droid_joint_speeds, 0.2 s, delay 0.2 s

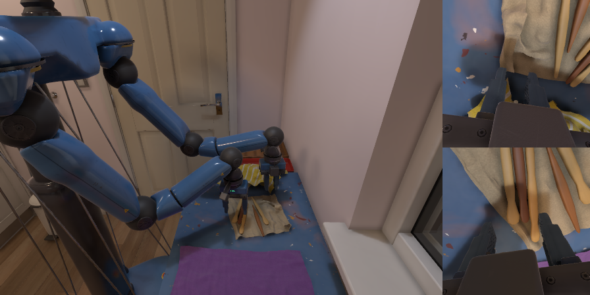R joints -33 19 92 -2 -109 -50, 482 33 880, 5 -1 -100, 99 -14 5, 60. L joints -6 33 71 2 -104 -78, 627 153 893, 1 -4 -100, -100 -10 0, 27. Torso joints 690. Base. Camera 494 -612 1504, -7 87 -48, 100 6 -5

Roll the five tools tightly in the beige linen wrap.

[0.00, 0.00, 0.01, 0.00, 0.00, 0.00, 0.36, 0.01, -0.03, 0.04, 0.00, -0.01, -0.01, 0.71, 0.000, 0.000, 0.000, 0.00]
